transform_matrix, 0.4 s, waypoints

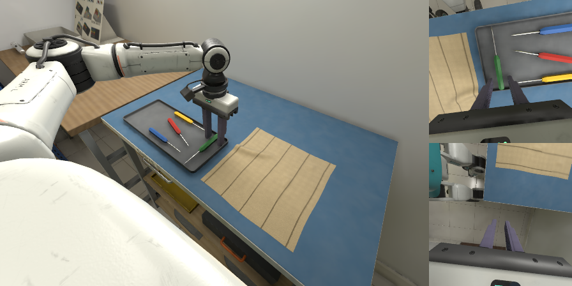R 347 -213 938, 0 1 -100, 100 -7 0, 24. L 479 303 818, 0 0 -100, 7 100 0, 42. Base. Camera 135 48 1234, 56 41 -72, 60 -80 0
right matrix: 0.074 0.997 0.003 0.347 0.997 -0.074 0.008 -0.213 0.008 0.003 -1.000 0.938; gripper: 0.024
left matrix: -0.998 0.065 -0.003 0.479 0.065 0.998 -0.003 0.303 0.003 -0.003 -1.000 0.818; gripper: 0.042
base: 0.000 0.000 0.000

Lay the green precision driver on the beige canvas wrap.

left matrix: -0.998 0.065 -0.003 0.479 0.065 0.998 -0.003 0.303 0.002 -0.004 -1.000 0.818; gripper: 0.001
